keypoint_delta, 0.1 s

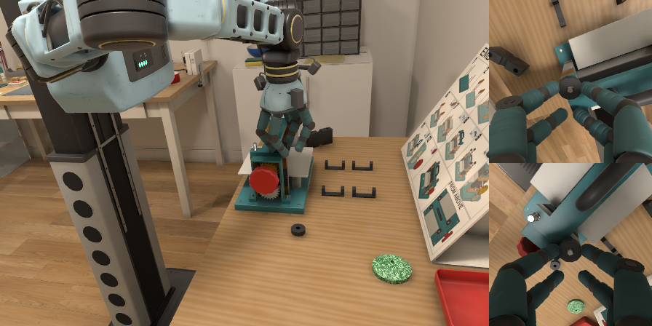R 50 314 663, 0 100 0, 86 0 51, 23, tips 19 -20 131, 19 19 131, -19 17 130, -19 -16 131. L 68 315 853, -1 100 -1, -56 -1 -83, 21, tips 18 18 131, 19 -19 131, -19 -11 128, -19 11 128. Base. Camera 1257, -5 46 89, 99 10 0

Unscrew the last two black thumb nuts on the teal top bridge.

R503501502504499489498499511t500499501i500501501m500501500r500500500 L498500497507501492493501509t500502500i500498500m500495501r500505501 B500500500
